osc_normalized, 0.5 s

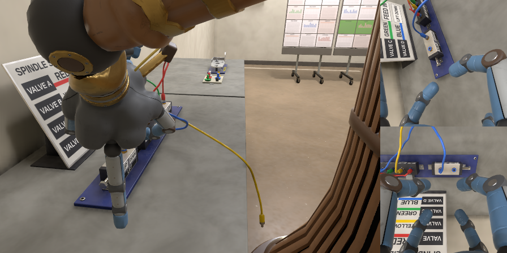R 638 204 319, 0 0 -100, 71 71 0, 70, tips 0 -44 179, 45 0 179, 0 45 179, -45 0 179. L 548 409 204, 18 -70 -69, -97 -24 -2, 32, tips 0 26 162, 140 0 163, 0 -26 163, -143 0 160. Base. Camera 359 855 414, 15 -91 -38, -99 -16 0

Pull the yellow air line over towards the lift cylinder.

[0.000, 0.000, 0.000, 0.000, 0.000, 0.000, 0.29, 0.000, 0.000, 0.000, 0.000, 0.000, 0.000, 0.000, 0.000, 0.000, 0.000, 0.000, 0.000, -0.354, -0.016, -0.091, 0.502, 0.136, 0.007, 0.67, 0.000, 0.000, 0.000, 0.018, 0.000, -0.015, 0.000, 0.000, 0.000, 0.000, 0.000, 0.000, 0.000, 0.000, 0.000]
